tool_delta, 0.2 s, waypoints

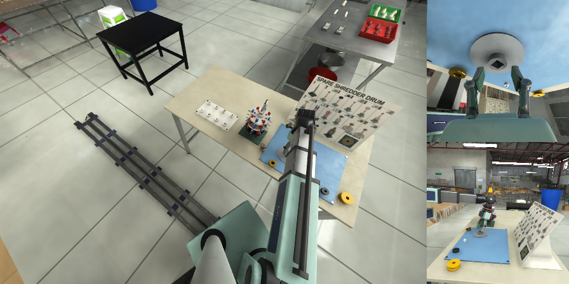R 443 738 349, 5 93 -38, 99 0 13, 54. Base. Camera 783, 0 87 49, 100 0 0

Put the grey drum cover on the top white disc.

R506500516500500500500 B500500500
